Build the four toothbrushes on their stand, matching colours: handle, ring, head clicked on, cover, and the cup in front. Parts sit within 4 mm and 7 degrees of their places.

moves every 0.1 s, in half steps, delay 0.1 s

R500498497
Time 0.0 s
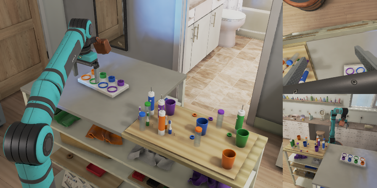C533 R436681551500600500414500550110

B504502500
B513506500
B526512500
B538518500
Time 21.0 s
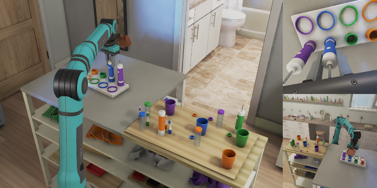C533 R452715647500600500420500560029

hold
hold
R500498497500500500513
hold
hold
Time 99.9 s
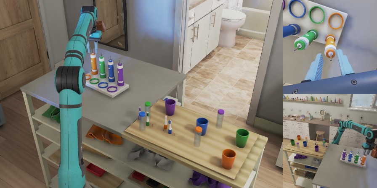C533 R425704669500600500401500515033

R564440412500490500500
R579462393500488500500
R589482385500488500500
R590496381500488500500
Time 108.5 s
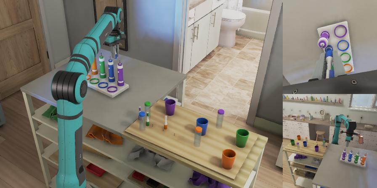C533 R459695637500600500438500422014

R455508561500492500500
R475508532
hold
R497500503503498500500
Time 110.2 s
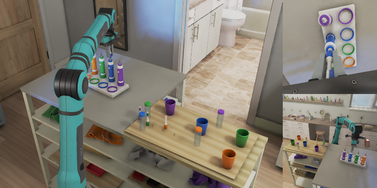C533 R452701647500600502442502419014

R502530499
hold
R502502499
R500494500
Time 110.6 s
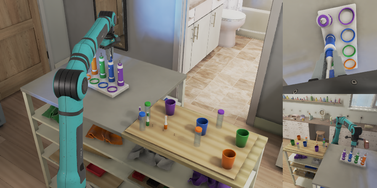C533 R452705647501600502442502419015

R500490500
hold
hold
hold
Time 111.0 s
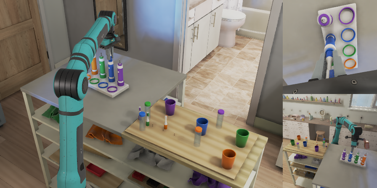C533 R452704648500600502442501419014

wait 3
R502496496
R503496495
hold
hold
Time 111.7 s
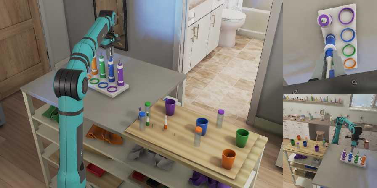C533 R452704647500600502442502419014

R502496496
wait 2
R500500497
R500504497500500500515
hold
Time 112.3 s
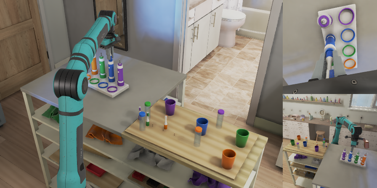C533 R452704647500600502442502419014

hold
hold
hold
hold
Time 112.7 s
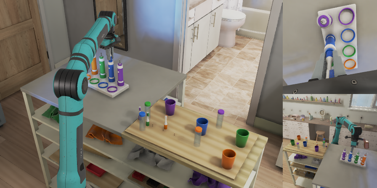C533 R452705647500600502442502419030

hold
hold
R500494497
R502482496
R508466493500502500500
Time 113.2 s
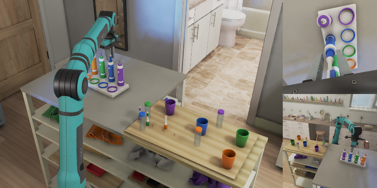C533 R452704647500600502442502419029

R527452476500512500500
R553450457500522500500
R582458436500534500500
R603474423500544500500
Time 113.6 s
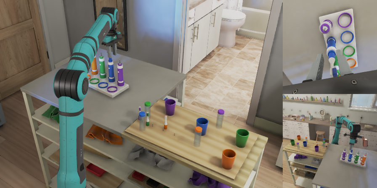C533 R457698643500600502436502423029

R616492417500548500500
R621502413500550500503
R622510412500550500500
R622514412500550500500
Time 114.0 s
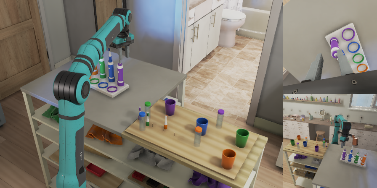C533 R475697631500600501419501442032

R619518412500552500500
R618520410500552500500
R614522406500552500500
R613524401499550498500
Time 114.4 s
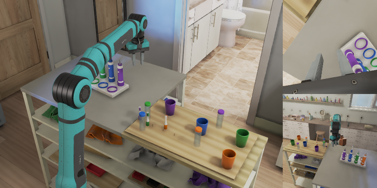C533 R494700617500600502405500468032

R608526398499550498500
R602526392499550498500
R594528386499550498500
R586528380499550498500
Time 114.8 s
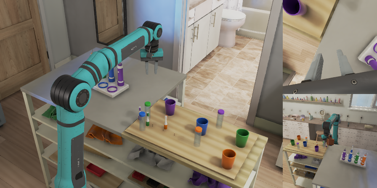C533 R513705599500600501400500499032

R575530373500550500500
R564530367500550500500
R550532363499550498500
R538534358497550500500
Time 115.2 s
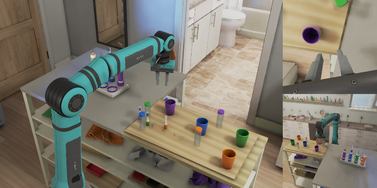C533 R524709581500600501403499523032

R523536356497550500500
R511538355497550500500
R500542357499548498500
R491544368499546498500
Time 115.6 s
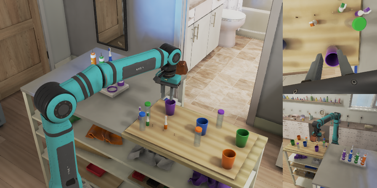C533 R528715558499600501413499549032

R487542394499536498500
R488538425499524498500
R491526460
R494512481499506498500
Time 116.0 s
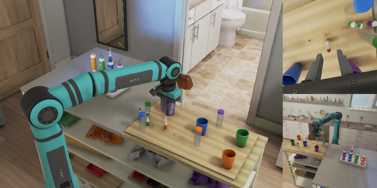C533 R526723541500600501424500565032

hold
hold
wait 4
R497500500
R496500501
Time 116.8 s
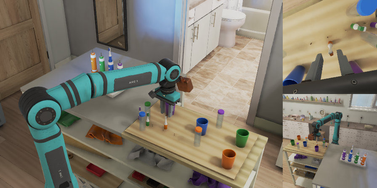C533 R526723541500600500425500566032

hold
hold
hold
R496530498
R496562498
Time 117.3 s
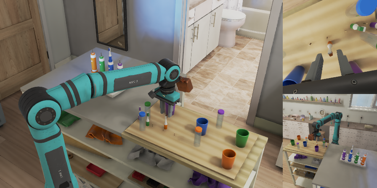C533 R526724541500600500425500566032

R496592498
R497600500
R499580498
R499550498
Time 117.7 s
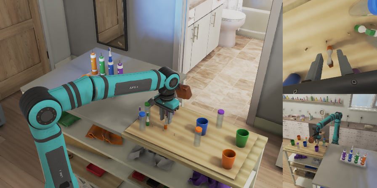C533 R526736541500600500425500566032

R499522498
hold
hold
R497498500500500500474
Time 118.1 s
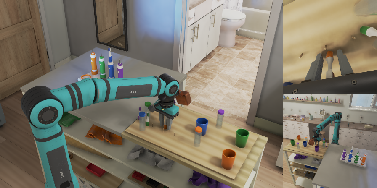C533 R526742541500600500425500566032

R497498500
hold
hold
R499498498
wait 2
R499482498
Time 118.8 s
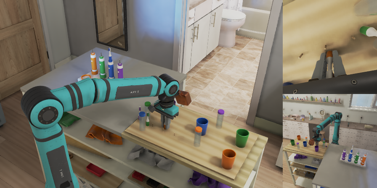C533 R525742541500600500425500566014

R497462500500498500500
R491428508500492500500
R480400520500486500500
R462388541500472500500
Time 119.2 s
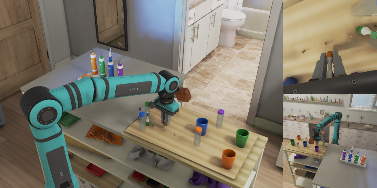C533 R525736541500600500424500565014

R445390561501458502500
R428404579501446502500
R417416591501438502500
R408430596501434502500
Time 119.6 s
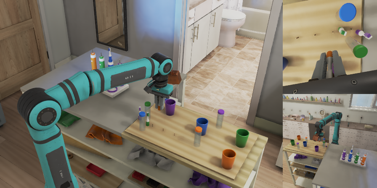C533 R517719551500600500411500545014

R404440600501430502500
R400448601501428502500
R398454602501428502500
R395460602501428502500
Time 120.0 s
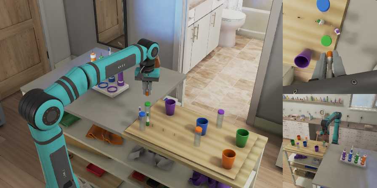C533 R502710567500600500400500508014

R395464602501426502500
R394468603501426502500
R392470602501424502500
R394472603501424502500
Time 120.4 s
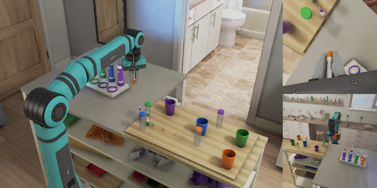C533 R483703586500600500407500463014

R394474603501424502500
R395476605501424502500
R396476606500426500500
R398476608498424501500
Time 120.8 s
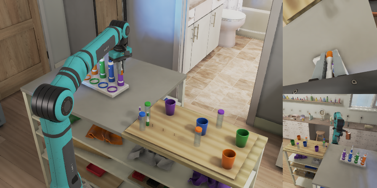C533 R469700600500600500427500432014

R400476611500424503500
R402476612500424503500
R404478615501424502500
R408478617501424502500
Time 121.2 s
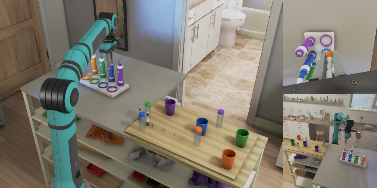C533 R453696618500600500461500408014

R413480619501424502500
R417482621501424502500
R419484624501424502500
R425488627500426500500
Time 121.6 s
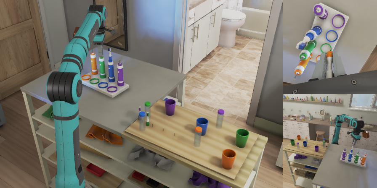C533 R439693638500600500502500400014

R429492628500426500500
R437500629500428500500
R446510621501432502500
R461520595501446502500
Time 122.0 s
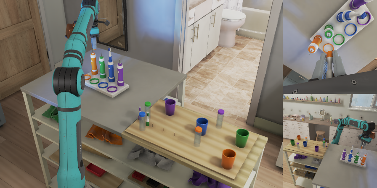C533 R428692659500600500542500409014

R476526564501464502500
R488520532500480500500
hold
hold
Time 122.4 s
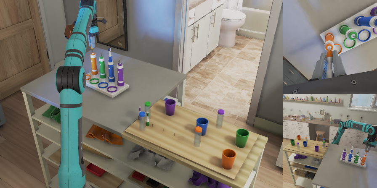C533 R424696669500600499559500420014

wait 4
R502498496
R503498495
hold
hold
